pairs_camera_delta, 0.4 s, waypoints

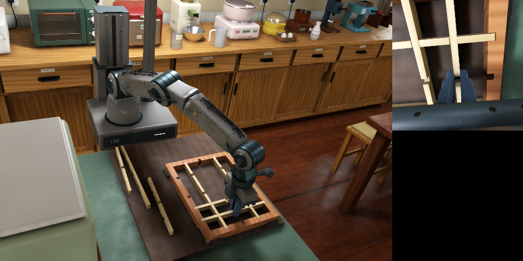R 121 252 1064, -11 82 56, 42 55 -72, 8. Base. Camera 1627, 12 -82 -56

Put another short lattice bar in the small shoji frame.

position x=+2 y=-10 z=-6 grip=+15 | base forward=+0 left=+0 turn_left=+0.0
